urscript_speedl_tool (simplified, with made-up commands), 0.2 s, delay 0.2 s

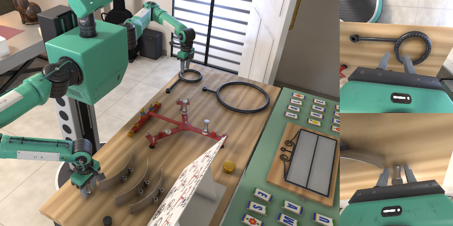R -285 990 760, 0 100 0, -48 0 -88, 44. L 115 916 1583, 0 100 0, 59 0 81, 40. Base. Camera 1006, 2 62 78, 100 -3 0

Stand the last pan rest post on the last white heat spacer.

right: speedl(in_tool([0.000, 0.000, 0.000, 0.00, 0.00, 0.00]), a=5)
right: rq_move(255)
left: speedl(in_tool([0.000, 0.000, 0.000, 0.00, 0.00, 0.00]), a=5)
left: rq_move(161)
set_base([0.000, 0.000, 0.00])
